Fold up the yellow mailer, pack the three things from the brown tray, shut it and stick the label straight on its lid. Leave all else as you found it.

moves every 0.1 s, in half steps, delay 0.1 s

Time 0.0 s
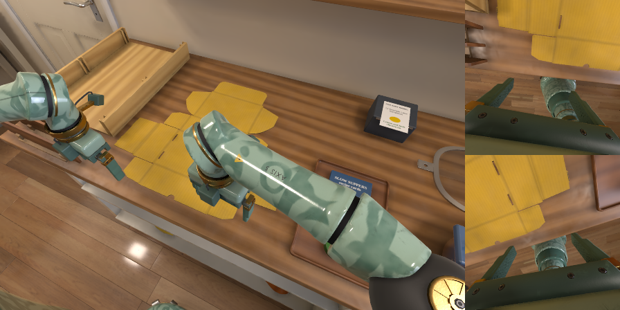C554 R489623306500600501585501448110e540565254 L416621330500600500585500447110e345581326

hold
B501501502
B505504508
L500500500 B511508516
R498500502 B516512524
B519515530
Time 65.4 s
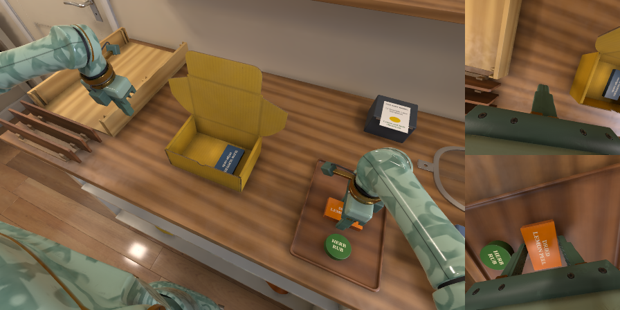C554 R566649309500600500542500591054e563581237 L423618372507598516592500460000e349578350

R500500500500500500495
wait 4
R496456500500504500500
R488418505500510500500
R466416519500526500500e501474516
R441442534498542500500e499482538
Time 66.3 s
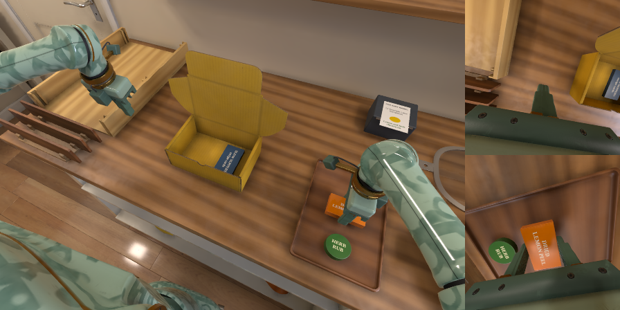C554 R564639309500600501547499588054e563578238 L423618372507598516592500460000e350578350

R422460545498558500500e497484555
R410466552500566500500
R404466553500570500500
R404466553500570500500
R402468553500570500500
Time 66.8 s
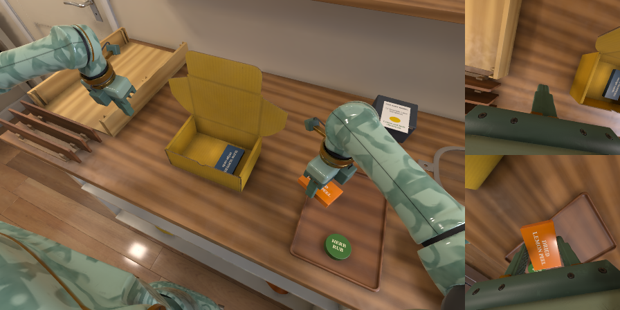C554 R542629322500600500586500551054e561573254 L423618372507598516592500460000e350578350

R401474555500570500500
R395480560502568500500
R389488564502566500500
R388496568502560500500
R388506568502554502500
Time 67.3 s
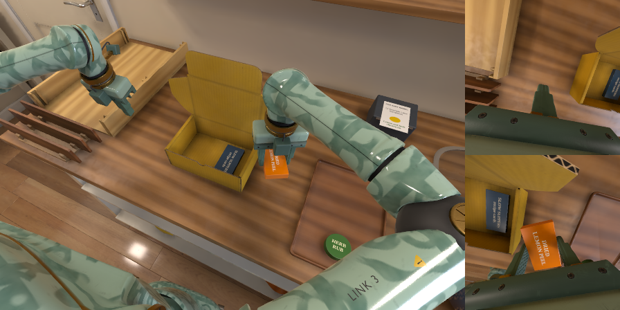C554 R515624337501600499600499492054e550566278 L423618372507598516592500460000e350578350

R390510568502550502500
R397510564502546500500
R433506540502528500500
R473502514
R498500500502502502500
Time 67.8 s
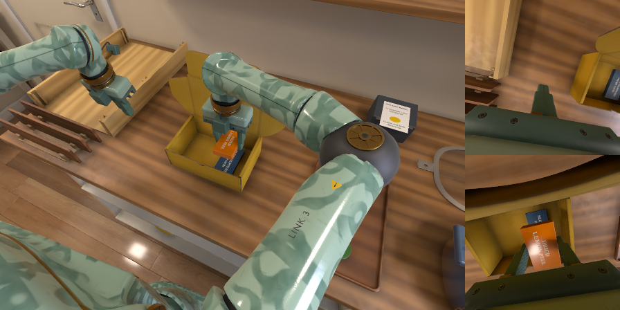C554 R492626352501600499591499458054e535564295 L423618372507598516592499460000e350578350

hold
hold
R500552504500498500500
R503602506
R504608502
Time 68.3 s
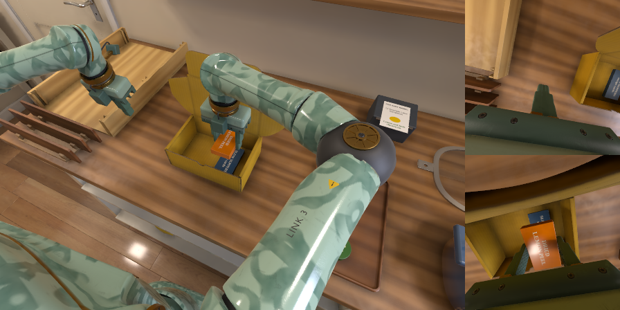C554 R492633352500600499591500458054e535570296 L423618372507598516592499460000e349578350

R502576500502500500512
R500538498
hold
R500500500
hold
